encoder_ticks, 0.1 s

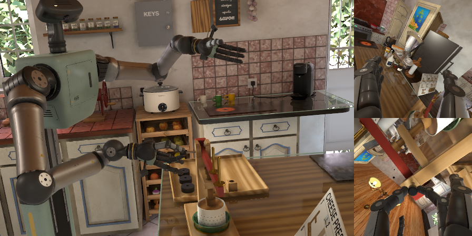R joints 27 43 -86 128 72 -33 -137, 537 -108 238, 98 18 -9, -17 51 -85, 16, tips 0 -19 145, 23 82 144, 0 15 146, -23 83 143. L joints 66 54 -41 115 -36 -24 -153, 694 148 564, 85 -51 -7, -44 -79 44, 126, tips 0 76 145, 23 -74 147, 0 -74 147, -23 -74 147. Torso joints 910. Base. Camera 846 -1233 675, -26 93 -26, 97 25 -7
2361,2532,1072,3508,2862,1667,491,16,0,-19,145,23,82,144,0,15,146,-23,83,143,2799,2665,1585,3352,1638,1779,302,126,0,76,145,23,-74,147,0,-74,147,-23,-74,147,910,0,0,2048

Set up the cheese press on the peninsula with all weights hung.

2348,2526,1107,3495,2827,1661,504,1,0,-7,140,23,82,144,0,-3,139,-23,88,140,2801,2664,1585,3352,1637,1779,303,126,0,76,145,23,-74,147,0,-74,147,-23,-74,147,910,0,0,2048
